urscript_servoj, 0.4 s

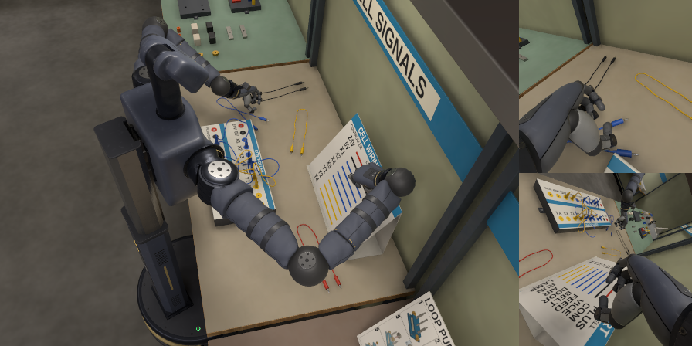R joints 81 82 -67 94 -54 87 92, 458 -399 292, 27 5 -96, -14 99 1, 13, tips 17 27 106, 17 67 107, 6 43 74, -10 40 66, -22 39 60. L joints 85 67 -122 124 11 -54 137, 494 260 70, 27 -38 -88, -84 -54 -2, 12, tips 17 -28 106, 17 -66 108, 6 -43 74, -10 -40 66, -21 -39 60. Torso joints 750. Base. Camera -223 -896 1385, 33 52 -79, 85 -52 1
servoj([1.4112, 1.4276, -1.1669, 1.6321, -0.9413, 1.5103, 1.5987]) # right
rq_move(221) # right
set_thumb([0.017, 0.027, 0.106]) # right
set_index([0.017, 0.067, 0.107]) # right
set_middle([0.006, 0.043, 0.074]) # right
set_ring([-0.010, 0.040, 0.066]) # right
set_little([-0.022, 0.039, 0.060]) # right
servoj([1.4914, 1.1728, -2.1376, 2.1704, 0.1963, -0.9360, 2.3867]) # left
rq_move(223) # left
set_thumb([0.017, -0.028, 0.106]) # left
set_index([0.017, -0.066, 0.108]) # left
set_middle([0.006, -0.043, 0.074]) # left
set_ring([-0.010, -0.040, 0.066]) # left
set_little([-0.021, -0.039, 0.060]) # left
set_torso([0.750])
set_base([0.000, 0.000, 0.0000])

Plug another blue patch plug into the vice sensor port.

servoj([1.4149, 1.4260, -1.1646, 1.6302, -0.9411, 1.5155, 1.6022]) # right
rq_move(220) # right
servoj([1.4151, 1.1538, -2.1099, 2.1381, 0.1705, -0.9413, 2.4056]) # left
set_thumb([0.017, -0.027, 0.107]) # left
set_middle([0.006, -0.043, 0.075]) # left
set_little([-0.021, -0.040, 0.059]) # left
set_torso([0.748])
set_base([0.000, 0.000, 0.0002])
